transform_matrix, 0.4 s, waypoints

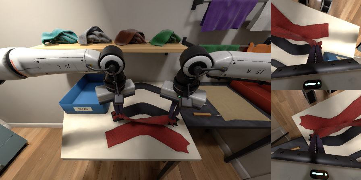R 404 -165 114, 11 -7 -99, 51 86 -1, 3. L 427 77 111, 13 7 -99, -42 91 1, 3. Base. Head 0 38. Camera 156 0 452, 79 0 -61, 0 -100 0
right matrix: -0.852 0.512 0.108 0.404 0.507 0.859 -0.074 -0.165 -0.130 -0.009 -0.991 0.114; gripper: 0.003
left matrix: -0.900 -0.416 0.127 0.427 -0.411 0.909 0.067 0.077 -0.143 0.008 -0.990 0.111; gripper: 0.003
base: 0.000 0.000 0.000
head: -0.002 0.659

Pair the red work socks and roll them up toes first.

right matrix: -0.852 0.512 0.108 0.401 0.506 0.859 -0.074 -0.165 -0.131 -0.008 -0.991 0.103; gripper: 0.004
left matrix: -0.901 -0.416 0.119 0.424 -0.412 0.909 0.058 0.077 -0.132 0.004 -0.991 0.102; gripper: 0.004
